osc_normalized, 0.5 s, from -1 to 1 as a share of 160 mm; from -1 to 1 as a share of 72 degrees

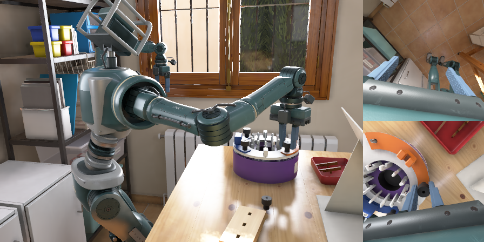R 416 -520 122, -1 0 -100, 27 -96 0, 25. L 386 324 186, 0 0 -100, 0 -100 0, 110. Base. Camera -311 -1176 465, 46 85 -27, 88 -48 -3

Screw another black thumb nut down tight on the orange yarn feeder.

[0.002, 0.002, -0.001, -0.016, -0.006, -0.817, 0.68, 0.000, 0.000, 0.000, 0.000, 0.000, 0.000, -1.00, 0.000, 0.000, 0.000]
